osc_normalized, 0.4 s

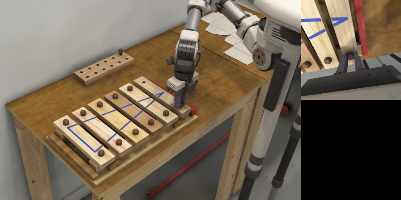R 413 246 82, 1 0 -100, 0 -100 0, 19. Base. Camera -293 1127 994, 54 -56 -63, -69 -72 4

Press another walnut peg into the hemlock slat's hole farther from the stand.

[0.001, -0.001, 0.025, 0.009, 0.012, 0.000, 0.43, 0.000, 0.000, 0.000]
